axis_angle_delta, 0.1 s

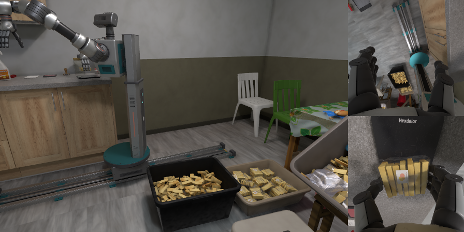R 429 -265 1003, 1 0 -100, -64 76 -1, 89, tips 0 -57 145, 23 50 147, 0 50 147, -23 51 147. L 591 339 1214, 0 0 -100, 0 -100 0, 126, tips 0 76 145, 23 -74 147, 0 -74 147, -23 -74 147. Base. Camera -562 1682 1205, 6 -94 -33, -100 -6 0

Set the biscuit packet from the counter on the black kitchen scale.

right position: -2.9 -1.6 -1.2; rotation: -0.17 0.98 -0.06 0.6; gripper: 7.4; thumb: 0.0 1.0 0.1; index: 0.0 -0.6 0.0; middle: 0.0 -0.6 0.0; ring: 0.0 -0.6 0.0
left position: 0.0 0.0 0.0; rotation: 1.00 0.07 0.03 0.1
base: 0.0 0.0 0.0
